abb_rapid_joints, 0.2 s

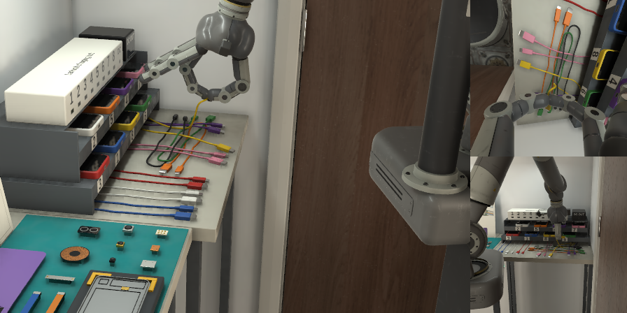R joints -17 23 33 111 -24 42 -32, 442 412 947, 11 23 -97, 20 95 25, 0, tips 0 -11 159, 30 126 155, 0 7 161, -30 126 155. Torso joints 708. Base. Camera -944 607 1415, 90 -17 -39, -17 -99 4
MoveAbsJ [-17.2,23.4,32.8,110.6,-24.2,41.6,-31.9], vmax, fine, tool0;
g_MoveTo 0.0;
Set_thumb [0.0,-10.5,158.9];
Set_index [30.3,126.2,155.5];
Set_middle [0.0,7.1,161.4];
Set_ring [-30.3,126.3,155.4];
Set_torso [708.0];
Set_base [0.0,0.0,0.0];

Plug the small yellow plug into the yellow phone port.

MoveAbsJ [-25.3,22.4,24.6,110.0,-25.4,42.7,-9.1], vmax, fine, tool0;
Set_thumb [0.0,5.1,148.1];
Set_index [30.3,126.1,155.6];
Set_middle [0.0,-17.6,143.6];
Set_ring [-30.3,126.8,154.6];
